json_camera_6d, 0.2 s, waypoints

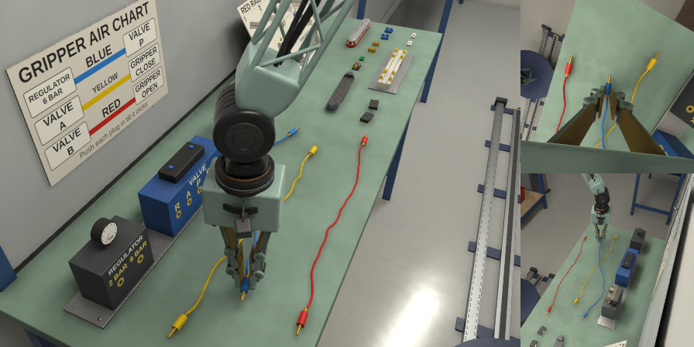R -26 188 853, -1 77 64, -99 -11 11, 13. Base. Camera 750, 0 -77 -64
{"arm": {"position": [-0.026, 0.188, 0.853], "rotation": [-0.153, 0.632, -0.759, -0.988, -0.106, 0.111], "gripper": 0.013}, "base": [0.000, 0.000, 0.000]}

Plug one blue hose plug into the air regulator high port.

{"arm": {"position": [-0.036, 0.172, 0.841], "rotation": [-0.306, 0.611, -0.730, -0.952, -0.197, 0.234], "gripper": 0.000}, "base": [0.000, 0.000, 0.000]}
